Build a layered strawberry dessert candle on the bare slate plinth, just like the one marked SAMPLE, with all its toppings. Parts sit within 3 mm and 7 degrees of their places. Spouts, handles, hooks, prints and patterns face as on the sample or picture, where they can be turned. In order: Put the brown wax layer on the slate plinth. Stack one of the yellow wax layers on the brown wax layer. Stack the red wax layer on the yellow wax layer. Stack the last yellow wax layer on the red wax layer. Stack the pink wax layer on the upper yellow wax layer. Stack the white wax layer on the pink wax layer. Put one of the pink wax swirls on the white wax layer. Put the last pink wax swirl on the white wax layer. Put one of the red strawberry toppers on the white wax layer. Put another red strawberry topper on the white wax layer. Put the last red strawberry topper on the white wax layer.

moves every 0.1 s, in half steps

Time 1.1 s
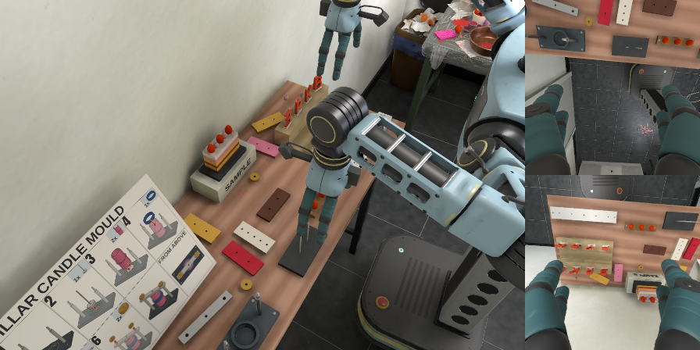C551 R539649457500600500453500412112t519434631i519566631m481566631r481434631e605609494 L522662364500600500547500588112t519566631i519434631m481434631r481566631e581621317

R504500501 L504498501
R507502505500502500500 L501504506
R510506512500506500500 L498512513
R519512525500514500500 L494528523500502500500
R527520538500522500500 L488544539
R540530554500530500500 L483564556500504500500
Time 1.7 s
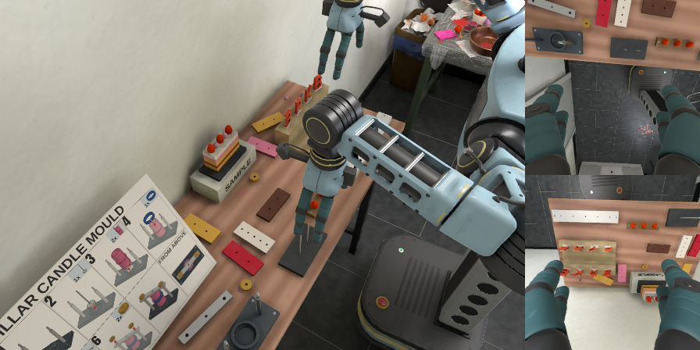C551 R540650460500600500449500414112t519434631i519566631m481566631r481434631e607608498 L521665366500600500547500588112t519566631i519434631m481434631r481566631e578622318

R548538567498538500500e549488569 L476580569500504502500
R554542578500542500500 L473592578500506502500
R557544581500546500500 L470598582
R559546583500546500500 L470600584500506502500
R559546583500548500500e562502564 L470602586
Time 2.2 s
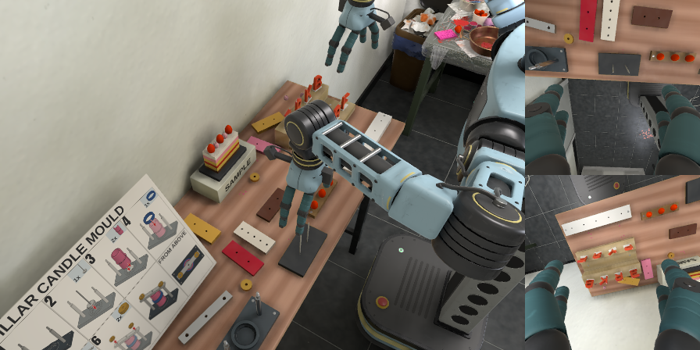C551 R550659474499600500427500432112t519434631i519566631m481566631r481434631e618607514 L516683380501600499550501587112t519566631i519434631m481434631r481566631e564622325

R559548583500546498500e563504558 L470600586502506502500
R559546583500546498500e562506552 L470600586
R557546581500546498500e562510550 L470602584504506501500
R557546581500548500500e563514548 L468602587502506502500
R557548581500548498500e562526552 L468602587502506502500
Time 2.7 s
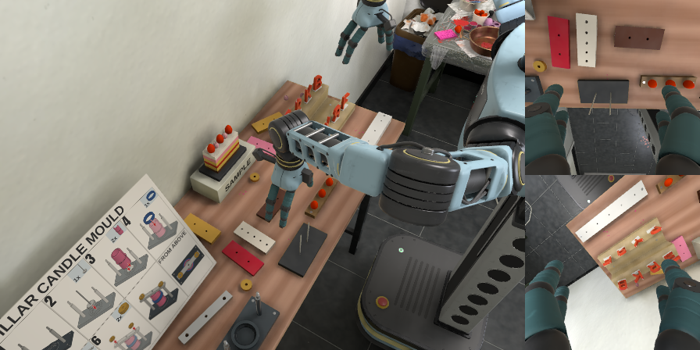C551 R563670493499600500407499464112t519434631i519566631m481566631r481434631e632608526 L508707400501600499553501585112t519566631i519434631m481434631r481566631e548620344

R557548581500548498500e561540556 L470602586503506504500
R559548583502546498500e559552559 L472600584505506503500e441550594
R559546583502546500500e561564558 L475596575e447562582
R559546581502546500500e563574556 L478584563502504502500e459560570
R556546579500548500500e562582552 L484570547502504502500
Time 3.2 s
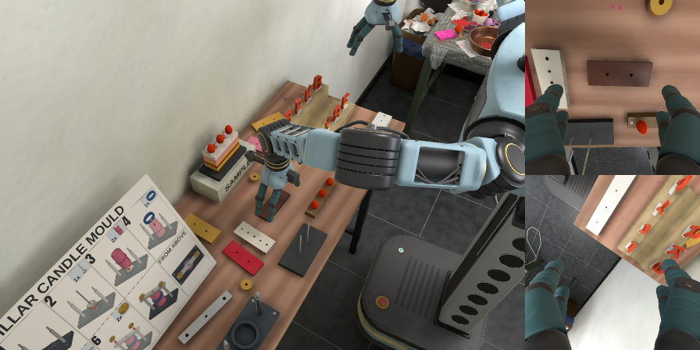C551 R574680511499600500400499497112t519434631i519566631m481566631r481434631e646619538 L502727416501600499556500583112t519566631i519434631m481434631r481566631e536629363

R557546579500548498500e560580542 L489550532
R556546579502546498500e561578534 L493532517
R552544574502542500500e561568524 L497516509
R546538565502538500500
R537530550502530500500
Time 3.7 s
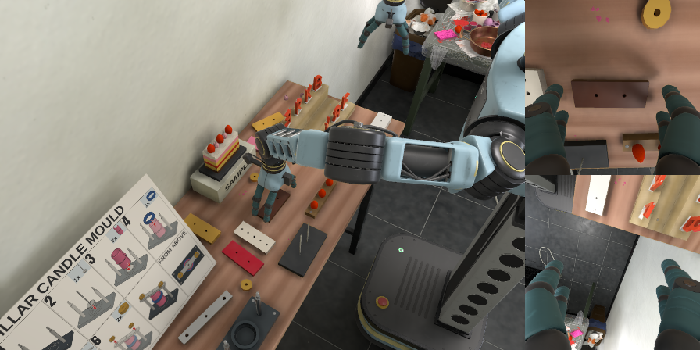C551 R585690527499600499404500530112t519434631i519566631m481566631r481434631e660635545 L500735421500600500558500582112t519566631i519434631m481434631r481566631e533634369

R527520536502522498500
R516510522
R508504511502506500500
hold
hold
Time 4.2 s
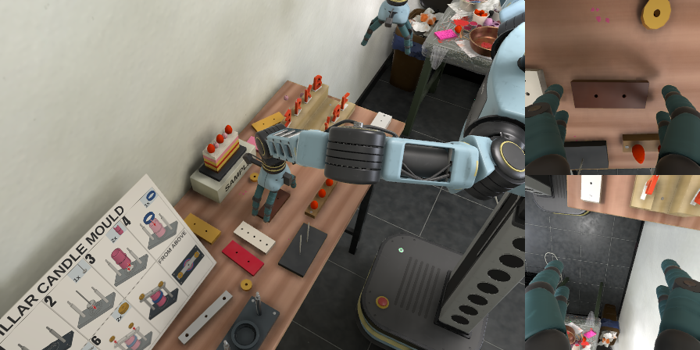C551 R589693532500600500408500539112t519434631i519566631m481566631r481434631e664639546 L500735421500600500558500582112t519566631i519434631m481434631r481566631e533634369

R502498498500500500500
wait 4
L502498498
R504498497 L503498495
hold
hold
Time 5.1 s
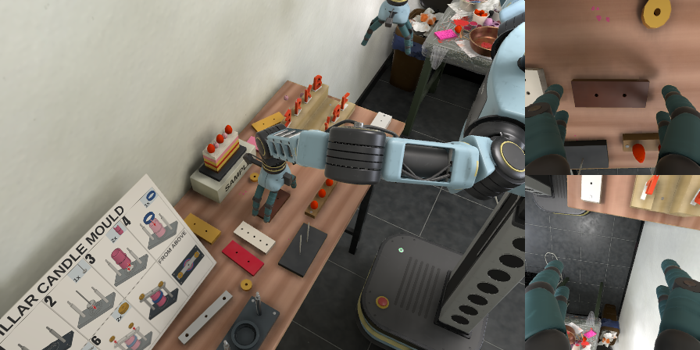C551 R589693532500600500408500539112t519434631i519566631m481566631r481434631e664639546 L500734421500600500558500582112t519566631i519434631m481434631r481566631e534634368

R502498498
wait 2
L500506500
L500514498
L498524498
L499530496e495512519
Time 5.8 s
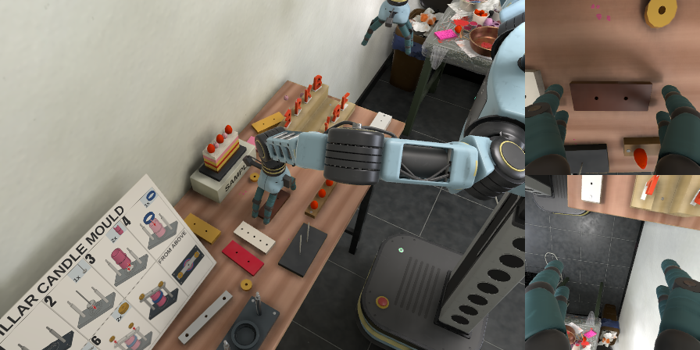C551 R589693532500600500408500539112t519434631i519566631m481566631r481434631e664639546 L500737421500600500557500582112t519566631i519434631m481434631r481566631e533635369

L499524496e497506519
L501514496500500502500
hold
hold
hold
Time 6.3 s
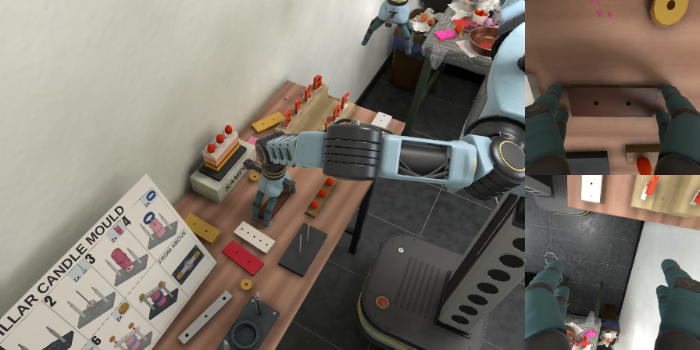C551 R589693532500600500408500539112t519434631i519566631m481566631r481434631e664639546 L500740420500600500557500582112t519566631i519434631m481434631r481566631e533635371

hold
R502502498 L500500500
R502508498e496506501 L502506500e498512500
R502512498e496510501 L502512500e498516500
Re496510501 L502510498e500516500
hold
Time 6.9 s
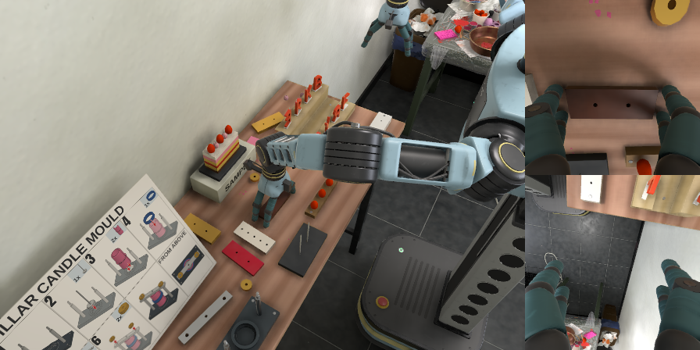C551 R589694532500600500408500539112t519434631i519566631m481566631r481434631e664640546 L500740420500600500558500582112t519566631i519434631m481434631r481566631e533637371

hold
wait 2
Lt500495500i500505500m500505500r500495500
L500504498
Lt500494500i500506500m500506500r500494500
L500502498t500494501i500507501m500507501r500493501
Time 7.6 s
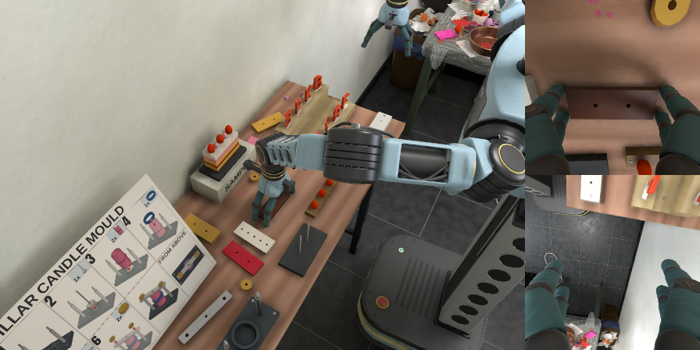C551 R589694532500600500408500539112t519434631i519566631m481566631r481434631e664641546 L500741420500600500558500582112t519564631i519436630m481435630r481565630e533637371

L500500498500500498500t500494501i500507501m500507501r500493501
L500498498t500497501i500503501m500504501r500496501
L501492496t500493502i500510503m500510503r500490503
L503482493t500489502i500517503m500516503r500484503
L509466484500498500500t500487502i500521503m500520503r500481503e507484472
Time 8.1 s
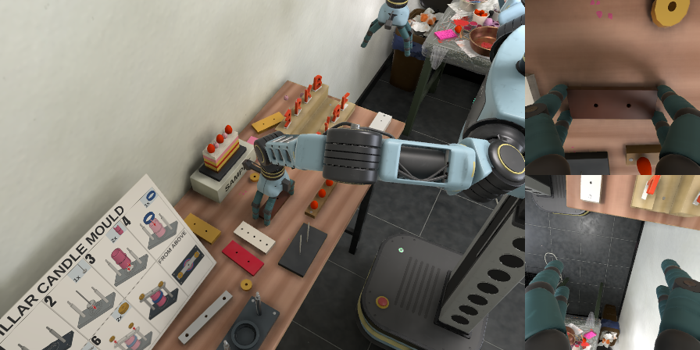C551 R589694532500600500408500539112t519434631i519566631m481566631r481434631e664641546 L499740420501600500558500582103t519559631i519440631m481440631r481559631e533637370

L516450473e512480451
L525434455i500519503e521472431
L532422440500498500500e530464418
L538414424500496500500
L544412415
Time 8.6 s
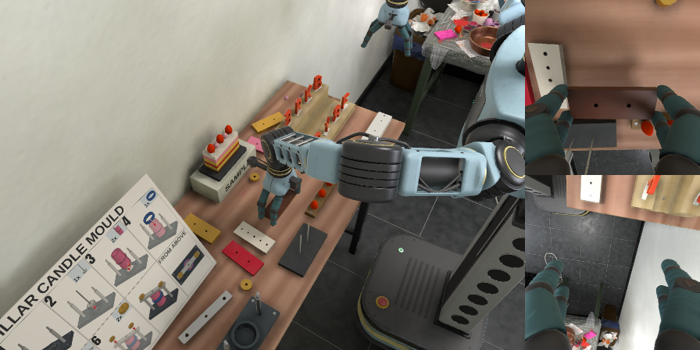C551 R589694532500600500408500539112t519434631i519566631m481566631r481434631e664641546 L504726411500600500556500583101t519558631i519441631m481441631r481558631e538630355

L547412409498496498500
L549414408498496498500
L548420413498496498500
L547434419
L539460430498496498500
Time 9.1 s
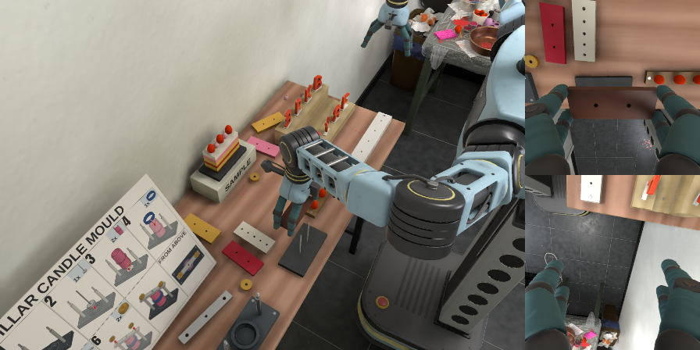C551 R589694532500600500408500539112t519434631i519566631m481566631r481434631e664640546 L513709393499600501554500584101t519558631i519441631m481441631r481558631e553629331

L531488446
L520516464
L513530480
L508530490
L505522495
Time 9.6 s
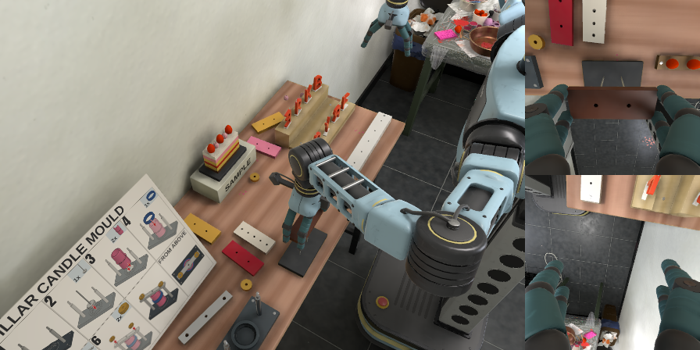C551 R589694532500600500408500539112t519434631i519566631m481566631r481434631e664640546 L517711385500600500553500585101t519558631i519441631m481441631r481558631e558636324

L504512497
hold
hold
hold
L502502500
L502504500502500502500
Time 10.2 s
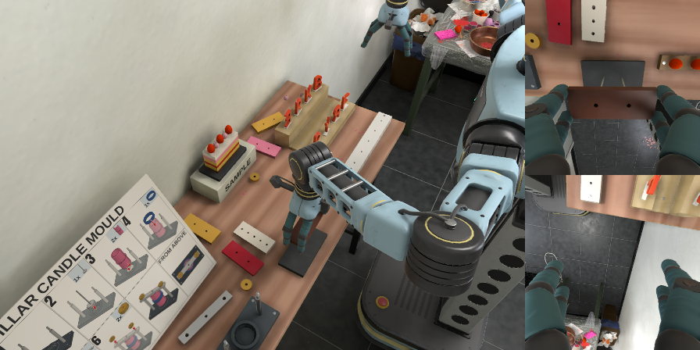C551 R589694532500600500408500539112t519434631i519566631m481566631r481434631e664640546 L517713385500600500553500585101t519558631i519441631m481441631r481558631e558636324

L504510501503500504500
L504516501503500506500
L504524501
L502532500
L502546500
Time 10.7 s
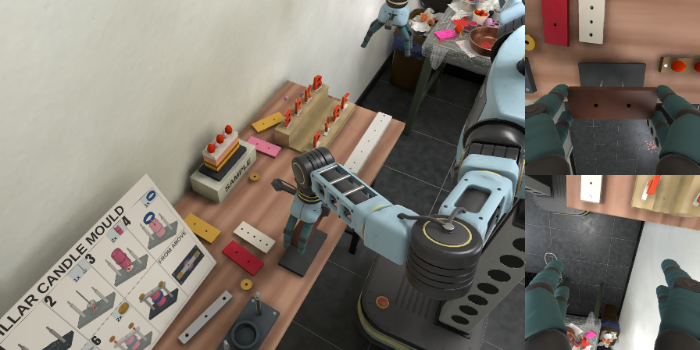C551 R589694532500600500408500539112t519434631i519566631m481566631r481434631e664640546 L518716386498600501553500585101t519558631i519441631m481441631r481558631e557637323

L502560500
L502574500
L502580498
L502574500
L502564500
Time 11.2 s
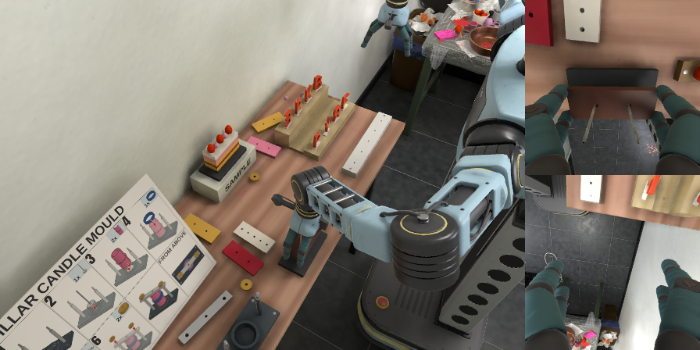C551 R589694532500600500408500539112t519434631i519566631m481566631r481434631e664640546 L518730385498600501553500585101t519558631i519441631m481441631r481558631e552639327

L502546500
L504530499
hold
hold
hold
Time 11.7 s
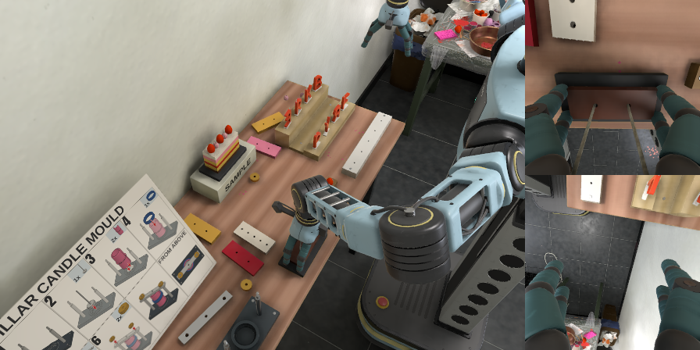C551 R589694532500600500408500539112t519434631i519566631m481566631r481434631e664640546 L518737386498600501553500585101t519558631i519441631m481441631r481558631e550639330

R500500500
L502506498
hold
R497498496500498500500t500512500i500488500m500488500r500512500 Lt500494501i500509502m500509502r500491502
R492498491500494500500 L502504498t500499500i500499500m500499500r500499500
R480498481500488500500t500511500i500489500m500489500r500511500 L502502498t500502500i500498500m500498500r500502500
R471498471500480500500t500510499i500490499m500490499r500510499 Lt500504500i500496500m500496500r500505500
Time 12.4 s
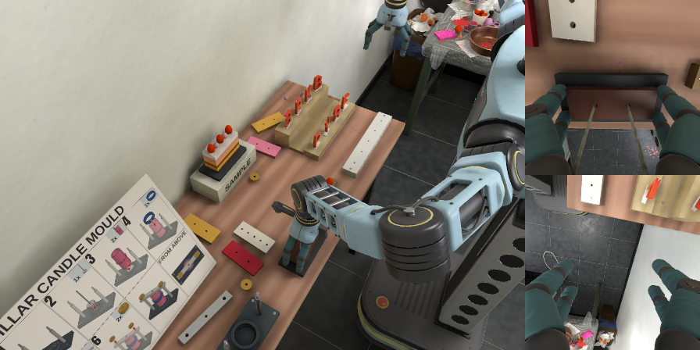C551 R587694530500600500406500535092t519446631i519554632m481554632r481446632e663640546 L518737386498600501553500585105t519560631i519438631m481439631r481559631e550639330

R456498457500472500500t500511500i500490500m500490500r500510500 L502500498t500507500i500495500m500495500r500507500
R446498446500464500500t500511500i500489500m500489500r500511500 L502498498t500507500i500495500m500495500r500508500
R437498440500458500500t500512500i500489500m500489500r500511500 L502496500t500504500i500497500m500495500r500509499
R432496435500454500500t500505500i500489500m500489500r500511500e416464482 L502492500r500508498
R432496435500454502500t500505500i500496500m500496500r500504500e413468477 L502482502t500499500
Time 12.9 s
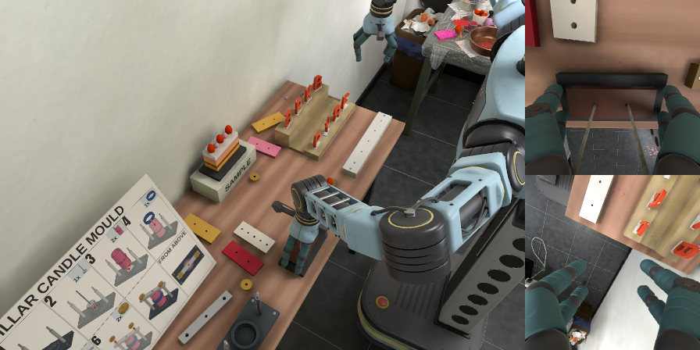C551 R576694520501600500401501512063t519461631i519541631m481541631r481459631e648633544 L518737386498600501553500585112t519567631i519433631m481432631r481568631e550639329

R431496433498454502500i500496500m500496500r500504500e414472472 L503466504i500501500m500501500r500501499
R431496433498454502500t500508499i500490499m500490499r500510499 L504448510r500498500
R431496433498454502500t500501500i500498500m500498500r500502500 L505428517m500502500r500497501
R430496435500452502500t500509499i500486498m500486498r500514498 L504408526500500498500
R430496435498452502500t500498500i500503500m500503500r500497500 L504390534
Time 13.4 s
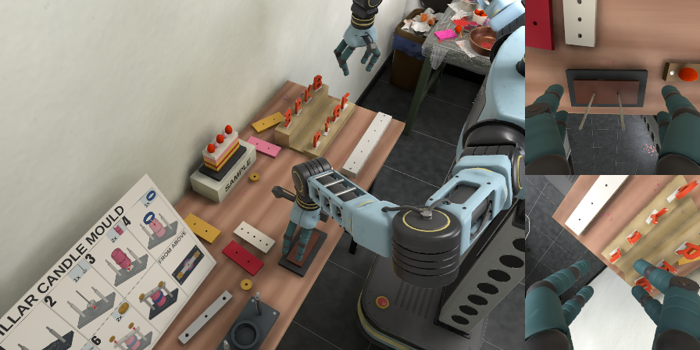C551 R561693506501600501402501478050t519466631i519533631m481533631r481467631e630629538 L518726388498600501553500585112t519566631i519434631m481434631r481567631e553637327

R430498435498452502500 L505378542499500496500r500499500
R432496435498454502500e421500453 L506372544497500496500
R432496435500454502500e424498446 L506378544
R432496437500454502500t500499500 L505392540
R437496440500458502500 L506414532
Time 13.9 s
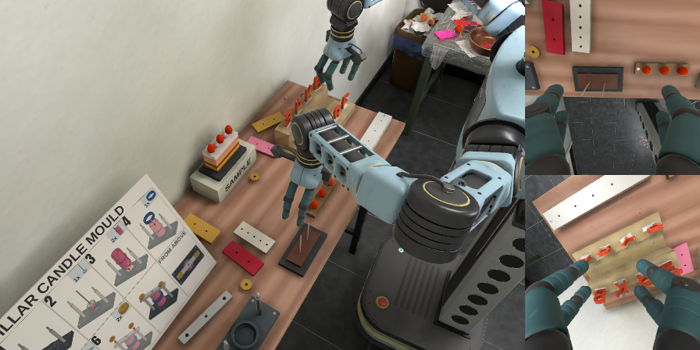C551 R544693491501600500417501444055t519465631i519536631m481536631r481464631e613629527 L518699397499600500553500585112t519566631i519434631m481434631r481566631e555626331

R444496447500462502500 L504436524500500498500
R456498457500470502500 L505460515
R469498471498478502500
R481498483498486502500
R493498493
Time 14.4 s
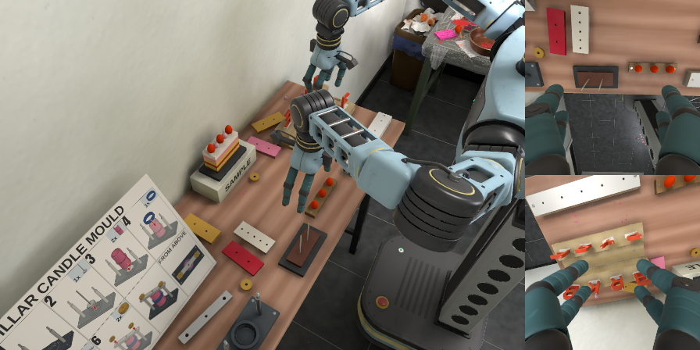C551 R536692484500600500428500430056t519464631i519536631m481536631r481464631e604631519 L518692400500600500553500585112t519566631i519434631m481434631r481566631e555623334

hold
hold
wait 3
R505500503 L504498501
hold
hold
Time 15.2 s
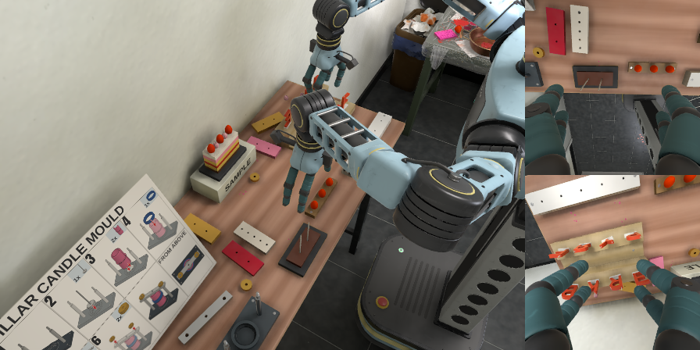C551 R536693484500600500429500429056t519464631i519536631m481536631r481464631e604632519 L518692400500600500553500585112t519566631i519434631m481434631r481566631e555623334

R502498502
hold
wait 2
B501502500
B503508500
B505517500
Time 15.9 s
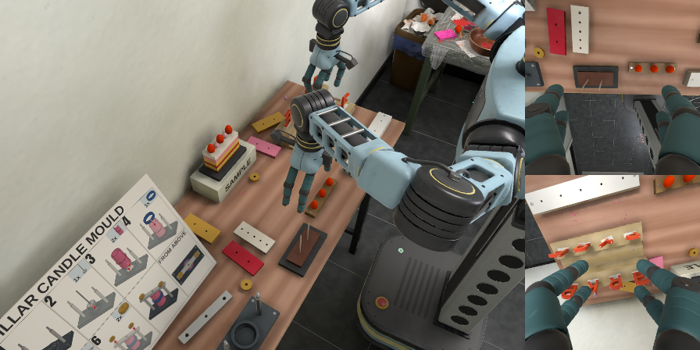C551 R536692484500600500429500429056t519464631i519536631m481536631r481464631e603632518 L518692400500600500553500585112t519566631i519434631m481434631r481566631e554623333

B508527500
B511537500
B514545500
B516551500
B518556500
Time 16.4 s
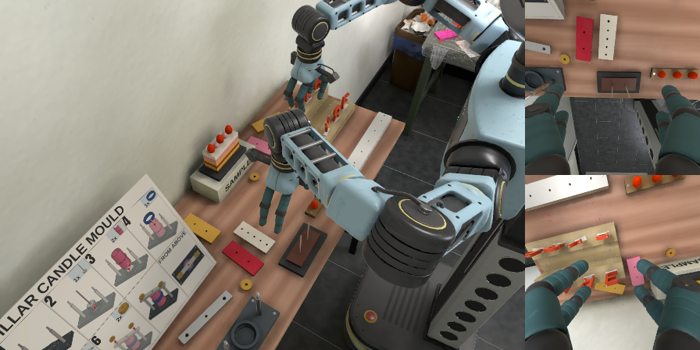C551 R521692469500600500429500429056t519464631i519536631m481536631r481464631e589632504 L503692385500600500553500585112t519566631i519434631m481434631r481566631e540622319

B519560500
B520563500
B520564501
B520564501
B520562500
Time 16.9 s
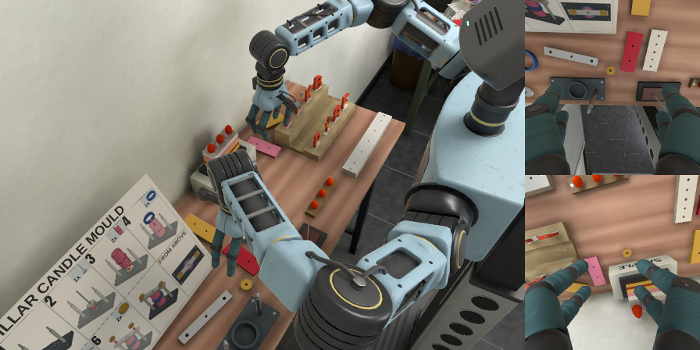C551 R496692445500600500429500429056t519464631i519536631m481536631r481464631e565632481 L479692361500600500552500585112t519566631i519434631m481434631r481566631e516623295

B519559500
B517554500
B515548500
B513541500
B510533500
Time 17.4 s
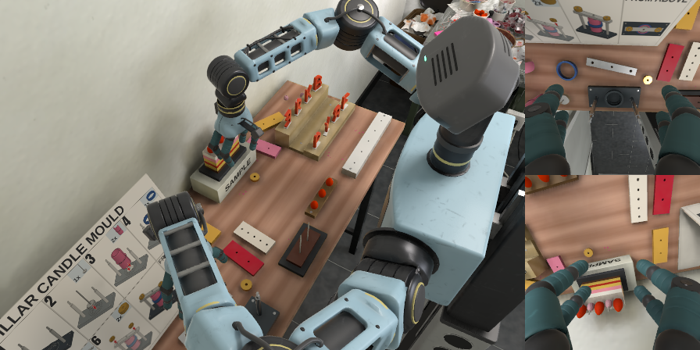C551 R478692427500600500429500429056t519464631i519536631m481536631r481464631e545631461 L460693343500600500552500585112t519566631i519434631m481434631r481566631e496622276

B507524500
L505498503 B505514500
hold
hold
hold
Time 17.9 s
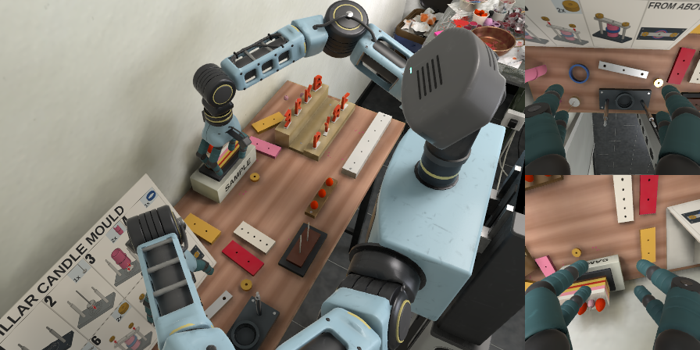C551 R471692421500600500429500429056t519464631i519536631m481536631r481464631e540631456 L454692337500600500552500585112t519566631i519434631m481434631r481566631e490622271

hold
hold
hold
hold
hold
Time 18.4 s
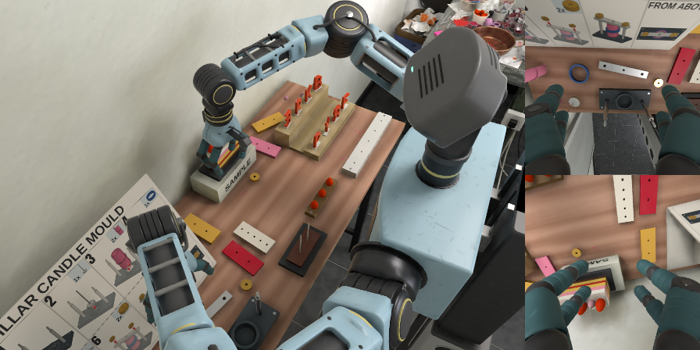C551 R471692420500600500429500429056t519464631i519536631m481536631r481464631e539632456 L454693336500600500552500585112t519566631i519434631m481434631r481566631e491623271

R500508498
R494520491500498500500
R482540481500494500500
R473558472500492500500
R463580464500490500500
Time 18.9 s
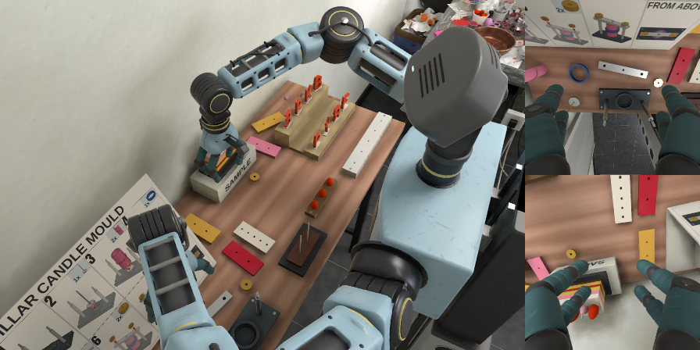C551 R468698418500600500431500427056t519464631i519536631m481536631r481464631e536635454 L454692336500600500552500585112t519566631i519434631m481434631r481566631e491623271

R458596457500488500500
R453606451500486502500e451564438
R453608449500486502500e453570429
R453606453500486502500e458572422
R458600457498488502500e466572423
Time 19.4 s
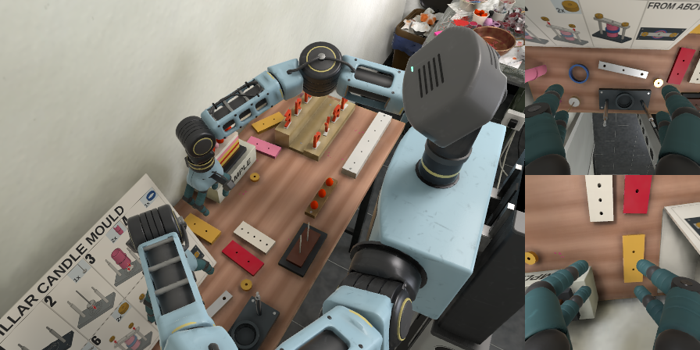C551 R459717409501600500437501422056t519464631i519536631m481536631r481464631e526648440 L454692336500600500552500585112t519566631i519434631m481434631r481566631e491623271

R468586465498490502500
R477566474499492504500
R487544486
R495528495
hold
